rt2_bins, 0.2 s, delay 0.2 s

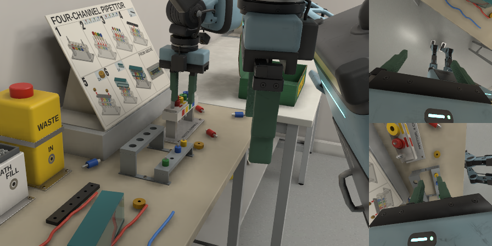R 428 -360 151, 0 -2 -100, -97 25 0, 32. L 291 222 325, 0 0 -100, 0 -100 0, 110. Base. Camera 330 660 502, 8 -92 -38, -99 -10 4

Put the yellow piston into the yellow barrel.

0 127 131 106 128 128 128 180 128 128 128 128 128 128 0 128 128 128
